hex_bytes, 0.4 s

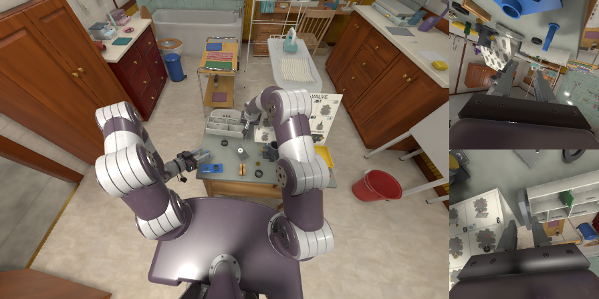R 138 647 577, 7 92 38, -98 -1 20, 32. L -106 646 384, 69 33 65, -72 16 68, 44. Base. Camera 773, 0 85 53, 100 0 0

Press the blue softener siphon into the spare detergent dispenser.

B3267454884A81B8A7A8A7E68958683EEBA6AB388A800800800
